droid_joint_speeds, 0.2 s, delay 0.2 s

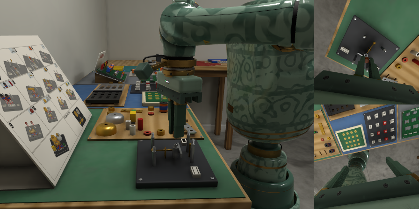R joints 131 58 -79 123 -110 144 -163, 332 -245 302, 0 0 -100, 0 -100 0, 110. L joints 105 79 -98 115 -123 106 22, 416 398 70, 0 0 -100, 34 -94 0, 13. Torso joints 295. Base. Camera 488 893 266, -6 -96 -27, -100 6 1

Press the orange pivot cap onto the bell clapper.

[0.00, 0.00, 0.00, 0.00, 0.00, 0.00, 0.00, 0.00, -0.01, -0.01, 0.00, -0.02, 0.00, -0.02, 0.00, 1.00, 0.000, 0.000, 0.000, 0.00]
